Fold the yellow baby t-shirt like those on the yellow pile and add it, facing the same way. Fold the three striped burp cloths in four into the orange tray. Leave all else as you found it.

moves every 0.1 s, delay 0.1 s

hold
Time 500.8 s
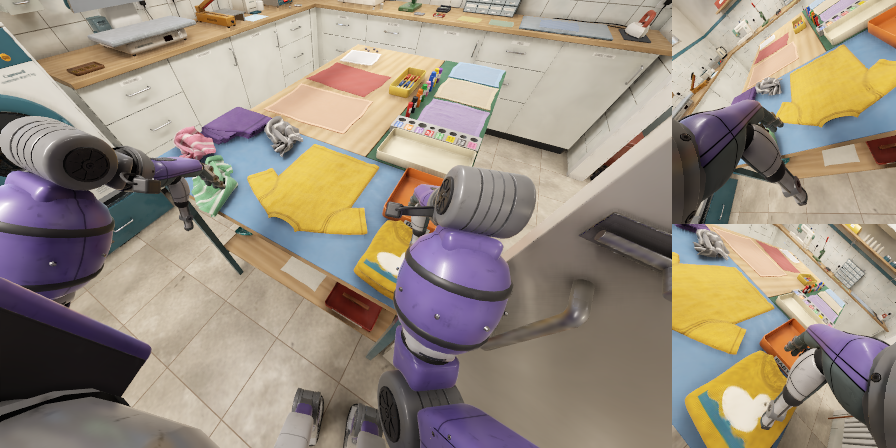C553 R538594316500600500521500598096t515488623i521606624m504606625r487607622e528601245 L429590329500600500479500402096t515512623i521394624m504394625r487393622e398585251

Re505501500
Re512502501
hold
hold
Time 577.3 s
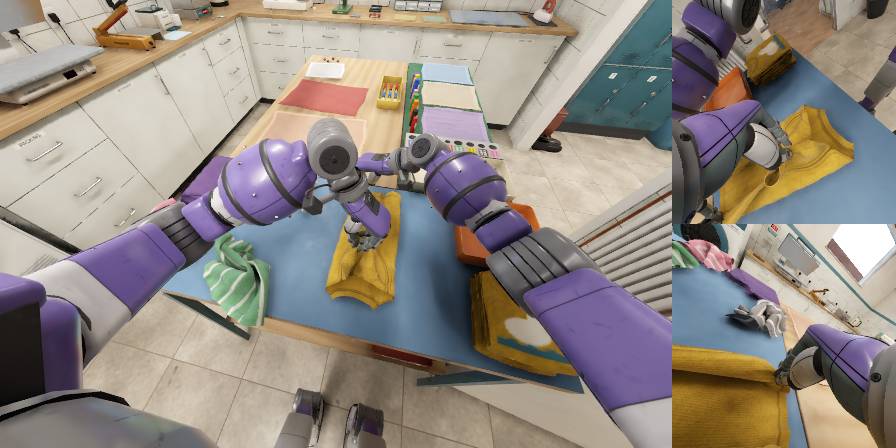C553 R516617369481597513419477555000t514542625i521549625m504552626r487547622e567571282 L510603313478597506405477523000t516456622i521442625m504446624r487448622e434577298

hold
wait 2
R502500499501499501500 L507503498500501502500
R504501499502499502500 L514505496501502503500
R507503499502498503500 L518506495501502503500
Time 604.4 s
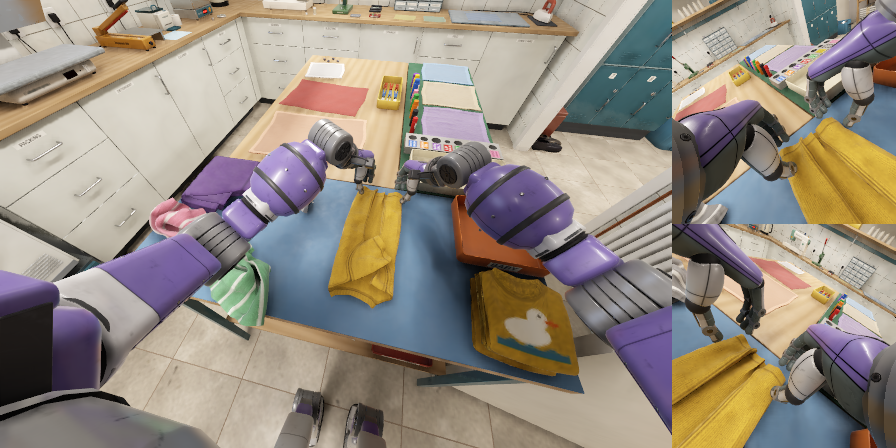C553 R545616362483598504495495600034t515522624i521572625m504571625r487572622e589571269 L520613367517599496455504411034t515478624i521429625m504429625r487428622e448582296

L504506499
hold
L500500500
hold
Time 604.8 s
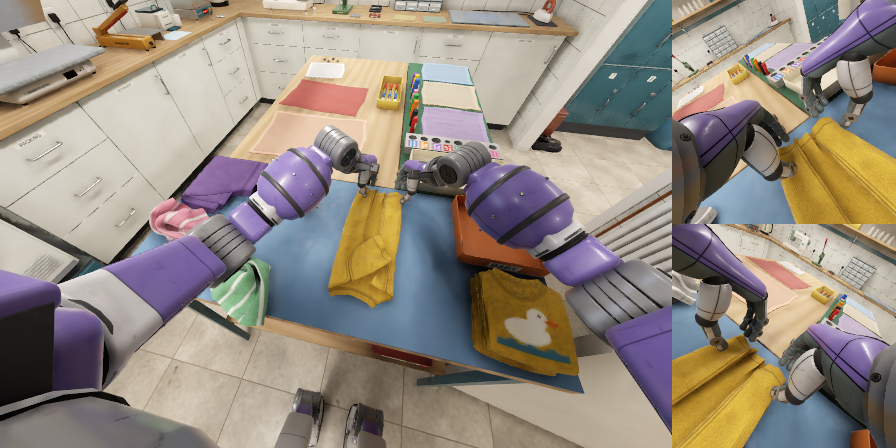C553 R545616362483598504495495600034t515522624i521572625m504571625r487572622e589571269 L522616367517599496455504411034t515478624i521429625m504429625r487428622e450583296

R499501500 L500501500
R498506497e501500500 L499506501
R496512495 L499512501
R498514497 L499514500
R499513499 L500512499
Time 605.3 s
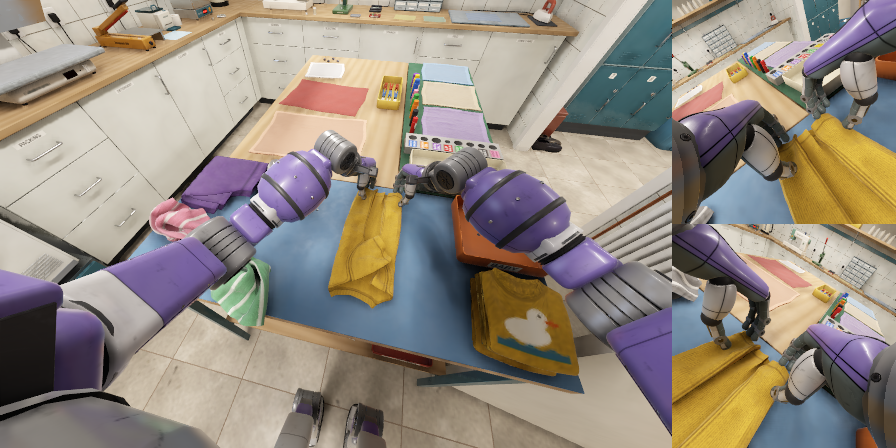C553 R544619361483598504495495600034t515522624i521572625m504571625r487572622e589572269 L522619367517599496455504411034t515478624i521429625m504429625r487428622e450584295

R500510500 L500510500
R500506500 L500506500
R500503500 L500503500
hold
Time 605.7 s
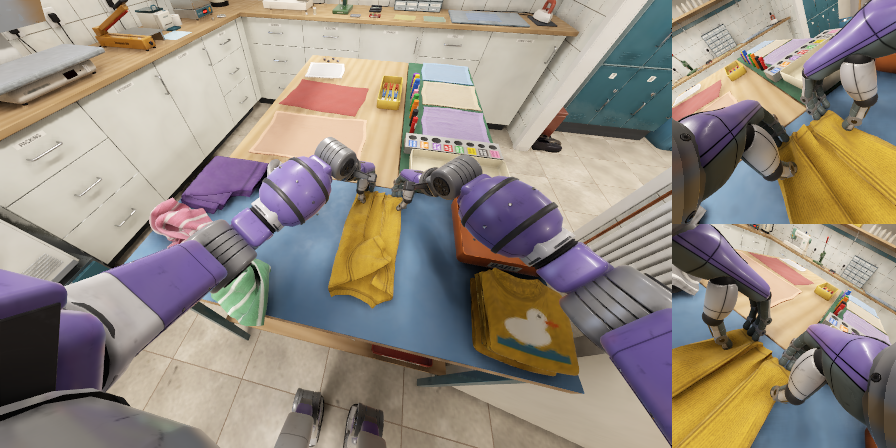C553 R544622361483598504495495600034t515522624i521572625m504571625r487572622e589573268 L522622368517599496455504411034t515478624i521429625m504429625r487428622e450584295

hold
Rt499500500 Lm499499500
hold
Rt499502500i500498500m500497500r500497500 Lt500498500i500502500m500503500r500503500
R500501499t500504500i500496500m500495500r500494500 L500501499t500496500i500504500m500505500r500506500
R501501498i500496500m500495500 L499501498
R501501497t500504500i500495500m500495500r500494500 L498502498t500496500i500504500m500505500r500506500
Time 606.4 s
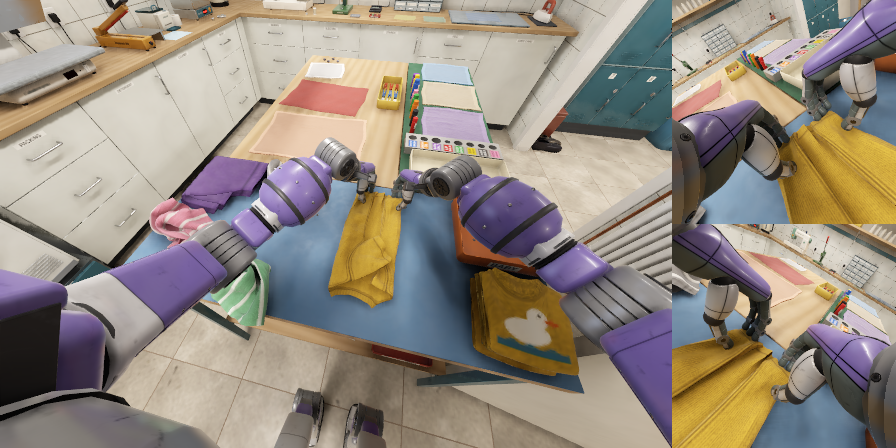C553 R544622361483598504494495600029t515524624i521569625m504568625r487568622e589573268 L522622367517599496455504411029t515476624i521432625m504432625r487432622e450584294

R501501497t500504500i500496500m500495500r500494500 L498501498t500496500i500504500m500505500r500506500
R500501497i500495500m500495500r500494500 L499501498i500504500r500506500
R500501498t499503500i500495500m500495500r500494500 L499502498t500496500i500504500m500505500r500506500
R500501498t499503500i500495500m500494500r500494500 L498502497t500496500i500504500m500504500r500506500
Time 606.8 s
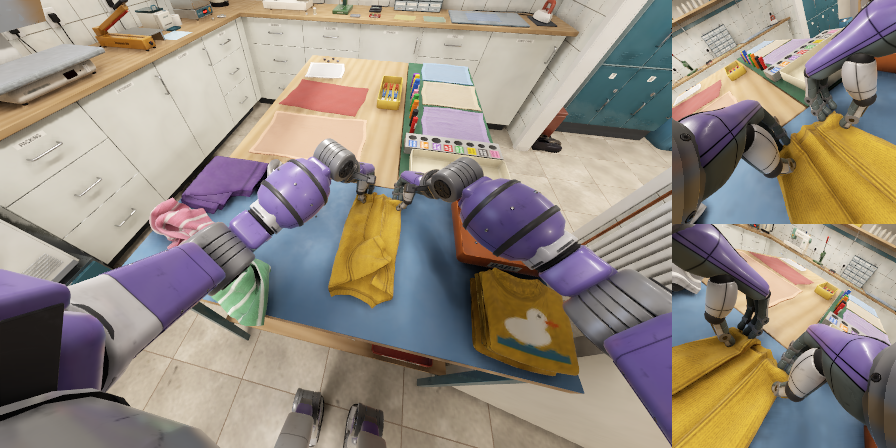C553 R544622360483598504495495600019t516529624i521564625m504562626r487561622e589573267 L521622366517599496455504411021t515472624i521436625m504437625r487439622e449585294

R500501497t499503500i500495500m500494499r500494500 L498501497t500496500i500504500m500504500r500506500
R500501497t499504500i500495500m500494499r500494500 L498501497t500496500i500504500m500504500r500506500
R501501497t500503500i500495500m500494499r500494500 L498502498t500496500i500505500m500504500r500506500
R501501497t500503500i500494500m500495500r500494500 L498502498t500495500i500505500m500505500r500506500
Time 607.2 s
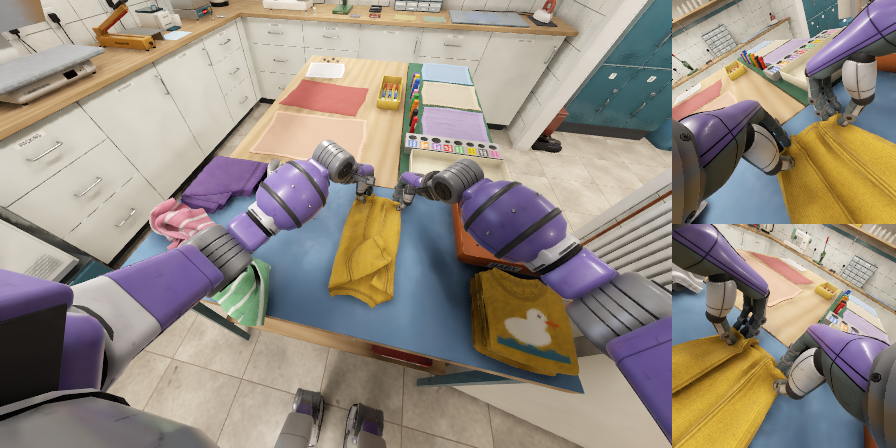C553 R544622358483598504495495600008t516533624i521557626m504556625r487552622e590573266 L521622365517599497455504411011t515467624i521441625m504442625r487447622e448586293

Rt499504501i500494500m500495500r500495499 L499502497t500495500i500505500m500505500r500506499
R500501499t499504500i500493499m500494499 L499502498t500494500i500506500m500505500
R500501499t499506500i500492498m500493499 Lt500493500i500507500m500506500
Rm500493499 Lt500492499i500508498m500501499
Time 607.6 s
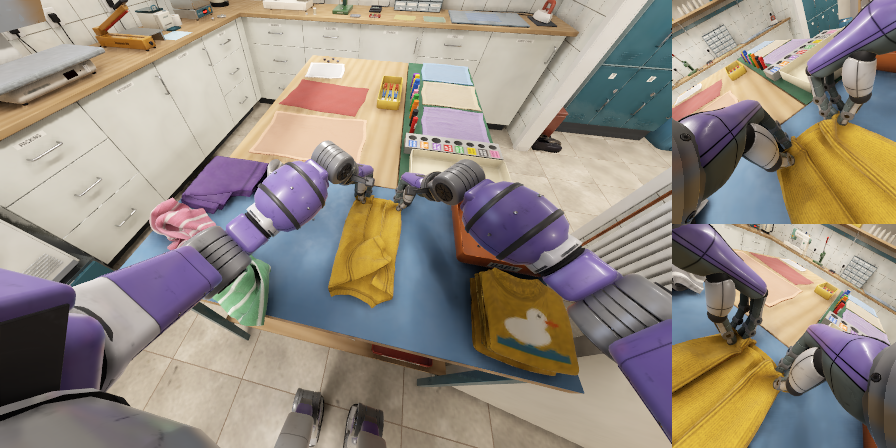C553 R544622358483598504495495600004t515534625i522553626m504553627r487547621e591573266 L520622365517598497455505411006t515465626i522444627m504445626r487453621e448586293

Rt500512497i499493498m500495498 Lt500495499i499508498m500502499
Rt501521493i498488496m501492496 Lt501486496i499509497m500505498
Rt502528489i498484493m501490494 Lt502478492i498513495m501508497
Lt503472489i498516493m501509496
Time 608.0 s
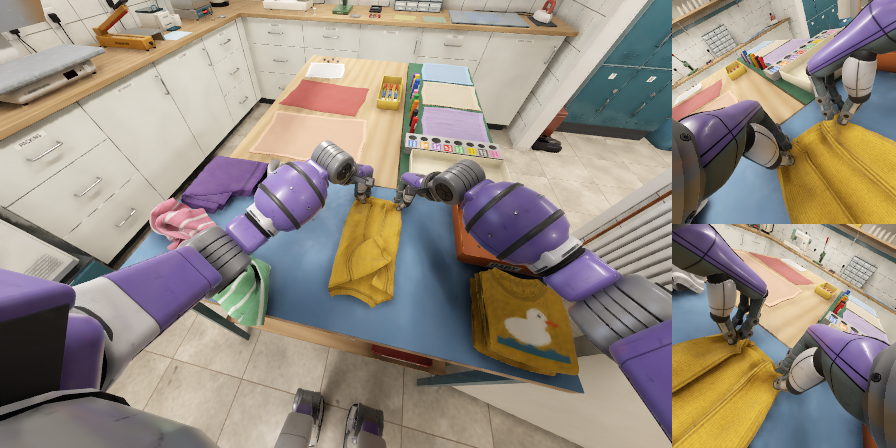C553 R544622358483598504495495600002t515535625i521552626m504552627r487547621e591573266 L520622364517598497455505411004t515465626i522447626m504446626r487453621e448586293

hold
Ri496485494
hold
hold
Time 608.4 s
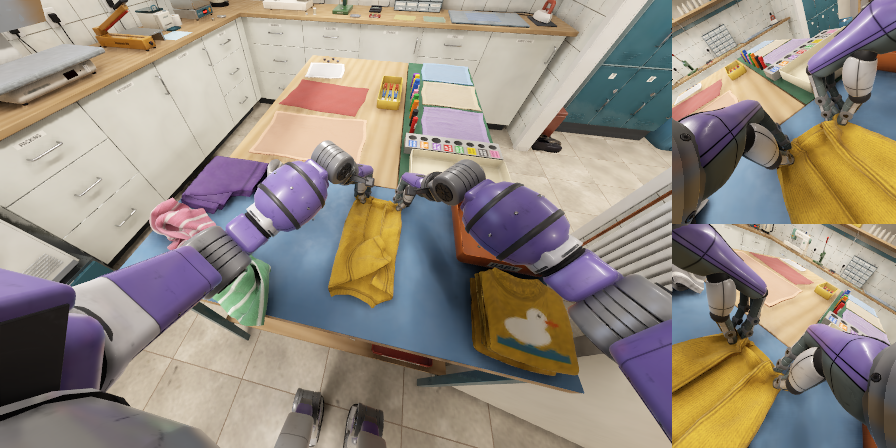C553 R544622358483598504495495600001t516535625i525550626m503552627r487547621e591573266 L520622364517599496455504411003t515464626i521447626m504446626r487453621e448586293

hold
hold
R500493499502500500500 L499493499502500499500
R500483497504501500500 L499483498504499498500
R500478495505501500500 L498478496505499498500
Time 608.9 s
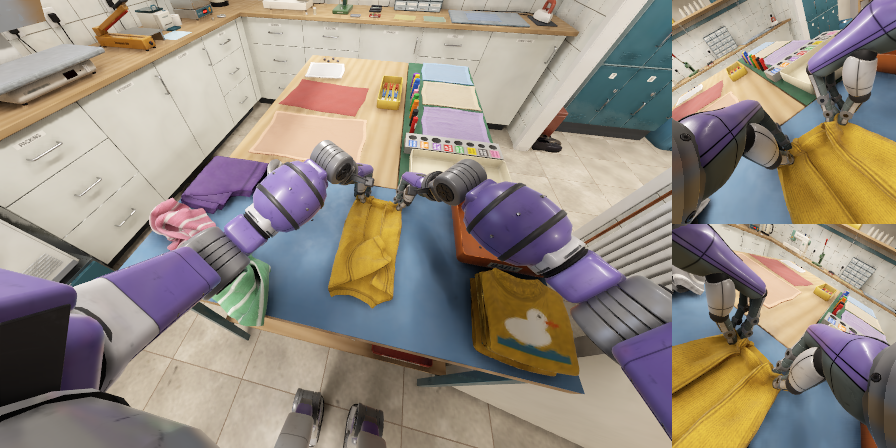C553 R544619357483598507495492600000t516535626i525549625m503552627r487547621e592573264 L520619364518598499456507411003t515464626i521447626m504446626r487453621e446586292

R499479493505501500500 L497479493505499498500
R498481491505501501500 L497481491504499498500
R498482490505501501500 L497481489504499497500
R497483488505501500500 L496483488504500497500
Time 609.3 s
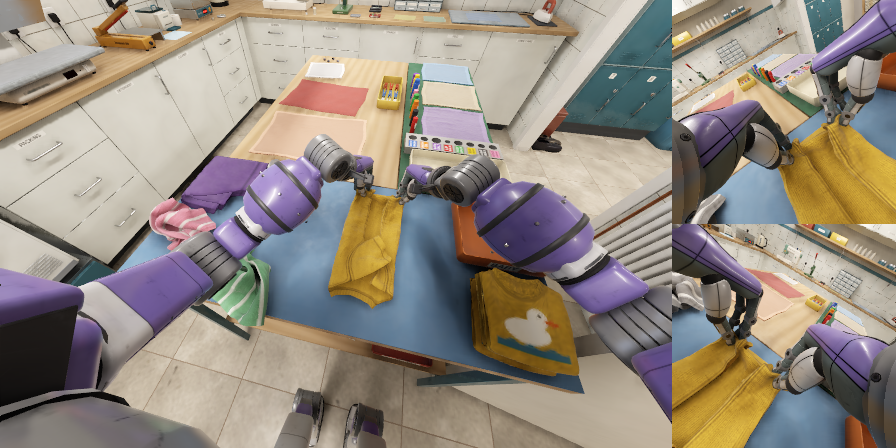C553 R544610354482597514497485599000t516535626i525549625m503552627r487547621e596573261 L519610361521597506458515411003t515464626i521447626m504446626r487453621e442588290

R497484486505501500500 L495485486504500498500
R496486484505500500500e510498488 L494485484505499498500
R496488482505500500500 L494488482505499498500
R495489481505501501500 L494489481504499497500
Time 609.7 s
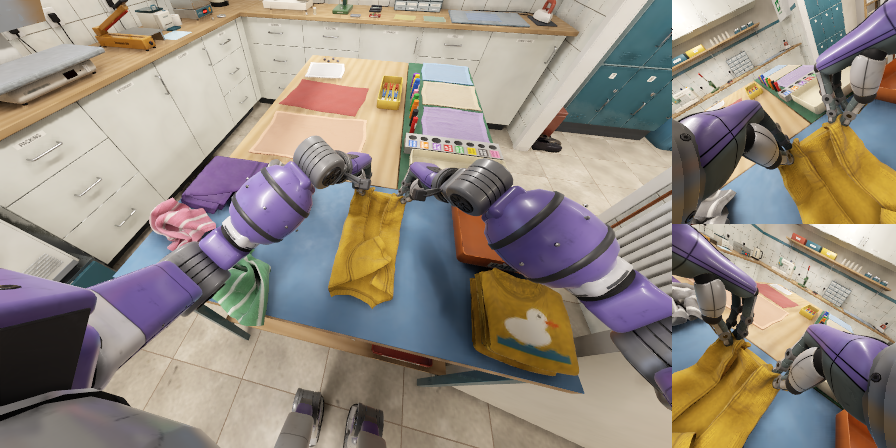C553 R542604348483596522497477597000t516535626i525549625m503552627r487547621e600573256 L517604354525596513459523412003t515464625i521447626m504446626r487453621e438590286

R495491479505501501500 L494491479504499498500
R494492479505501500500 L493492478504499498500
R494494478505501500500 L493494477504499498500
R494496477505501500500 L493496477505499498500
